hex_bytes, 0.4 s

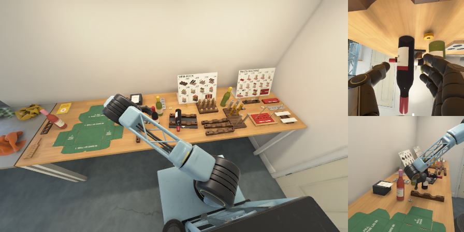R -222 814 640, 87 49 -2, 3 0 100, 83, tips 0 -55 176, 30 52 178, 0 52 178, -30 51 178. Base. Camera 921, 0 78 62, 100 0 0

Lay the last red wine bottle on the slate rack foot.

8007FCA3B8008008007E68008247FA8007DA8008007E87FA8007EB800800800800
